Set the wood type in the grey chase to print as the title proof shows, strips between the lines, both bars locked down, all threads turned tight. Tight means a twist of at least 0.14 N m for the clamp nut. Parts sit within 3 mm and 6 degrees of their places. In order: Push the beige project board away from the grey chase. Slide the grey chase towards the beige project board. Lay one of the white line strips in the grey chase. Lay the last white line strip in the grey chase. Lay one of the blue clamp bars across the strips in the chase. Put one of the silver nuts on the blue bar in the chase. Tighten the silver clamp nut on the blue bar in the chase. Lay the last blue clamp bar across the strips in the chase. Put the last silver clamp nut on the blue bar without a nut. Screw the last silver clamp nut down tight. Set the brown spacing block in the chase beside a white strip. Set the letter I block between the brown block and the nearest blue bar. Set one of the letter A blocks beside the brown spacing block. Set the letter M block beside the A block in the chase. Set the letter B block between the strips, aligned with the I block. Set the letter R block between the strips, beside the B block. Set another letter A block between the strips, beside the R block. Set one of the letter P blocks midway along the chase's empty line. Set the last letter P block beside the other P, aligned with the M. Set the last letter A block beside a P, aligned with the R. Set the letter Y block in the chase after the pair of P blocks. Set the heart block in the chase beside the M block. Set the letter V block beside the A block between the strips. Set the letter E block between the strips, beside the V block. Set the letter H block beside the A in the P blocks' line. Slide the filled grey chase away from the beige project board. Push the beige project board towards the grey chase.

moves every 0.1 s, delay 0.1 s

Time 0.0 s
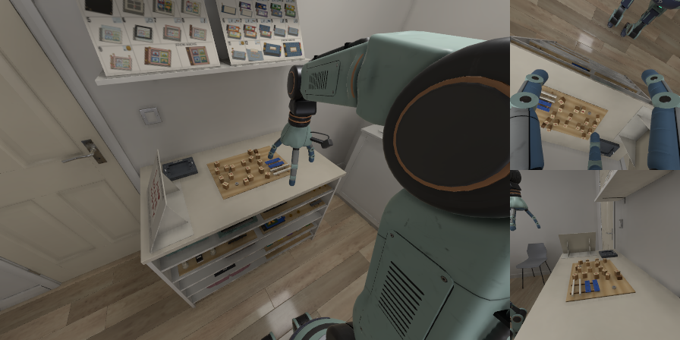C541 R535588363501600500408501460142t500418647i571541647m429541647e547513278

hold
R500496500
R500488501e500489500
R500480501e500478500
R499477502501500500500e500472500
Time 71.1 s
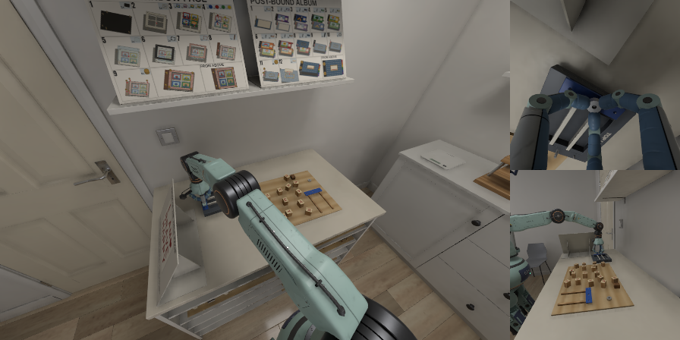C541 R439671391500600500478500598015t500484632i514507631m487507631e493585328

R501502500500559500500
R501502500499559500500
R500502500499559500500
R500502500500559499500
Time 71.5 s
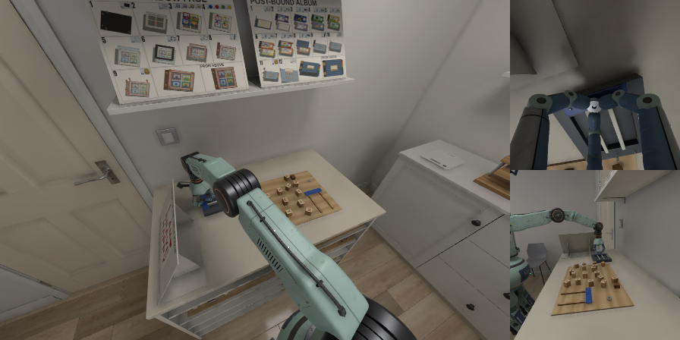C541 R439671391500600500563500578015t500484632i514507631m486507631e493584328

R500502500500559499500
R500502500499559500500
R500502500499560500500t500506497i493496496m506496496
R500502500499559500500t500502499i497499499m502498499
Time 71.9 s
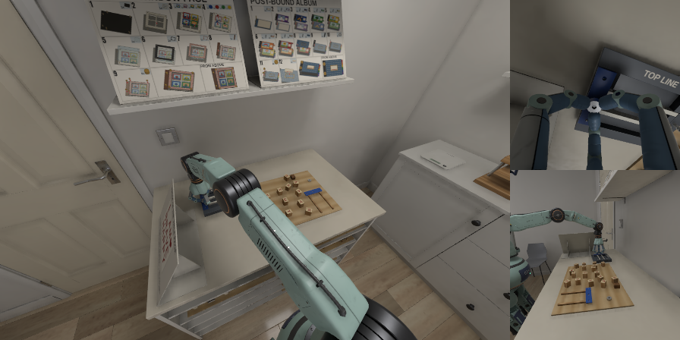C541 R439671391500600500599500511015t500484632i514507631m486507631e493584328

R500502500500552499500t500499500i501500500m499500500
R500502500500512499500t500497500i503501500m498501500
R500502501500469500500t500497500
R501501501500449500500
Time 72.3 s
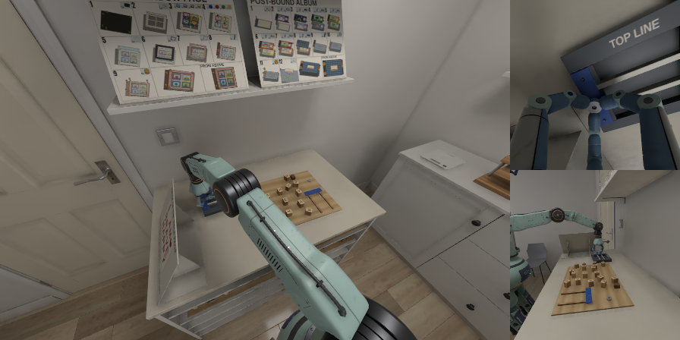C541 R439671391500600500593500462019t500482632i515508631m485508632e493584328

R501500501500446500500
R500499500500444500500
R500500500500445501500
R499500501500446501500m499501500
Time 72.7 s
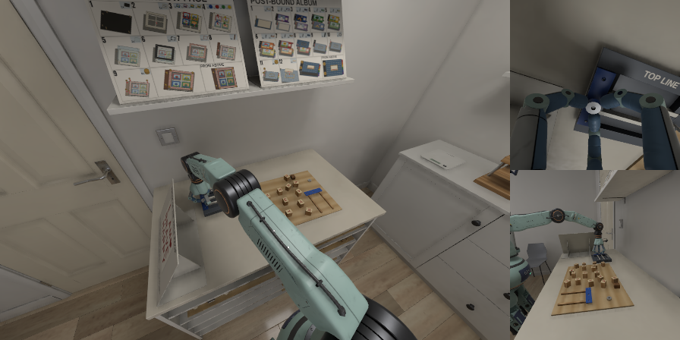C541 R439671391501600500594500533021t500480632i516508631m484508632e493584328

R500500501501445500500i501501500
R500500500501445500500
R499500500500445500500
R499501500500446500500i500501501
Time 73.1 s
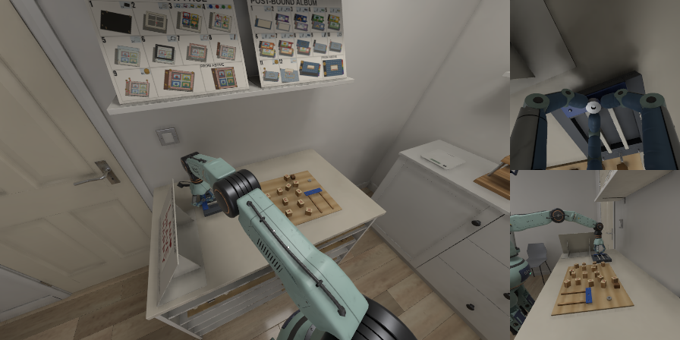C541 R439671391500600500539500592022t500480632i517509631m483509632e493584328

R499500500500446501500
R499499500500446501500
R500500500500445500500
R500501500501446500500m500501500
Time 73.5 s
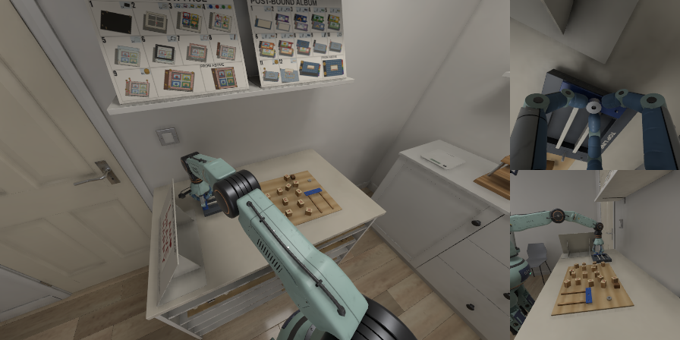C541 R439671391500600500449500586023t500480632i517510632m483509632e493585328

R499500500501445500500
R499499499500445500500m500501500
R500500499500445500500m499500500
R500500500501446500500m499500500
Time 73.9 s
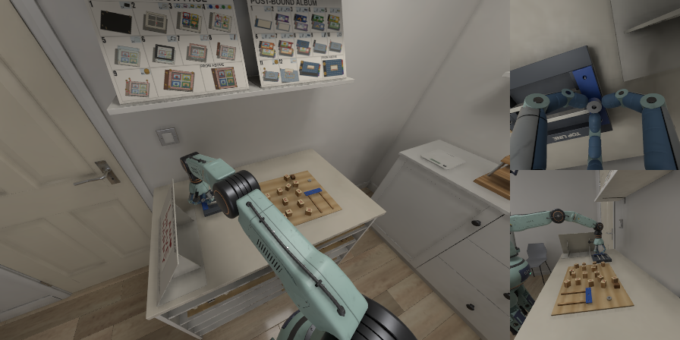C541 R438671391500600500404500530023t500480632i517510632m483510632e493585328

R500500499501446500500
R500500499500445500500m500500501
R501500499500445500500
R501501500500445500500
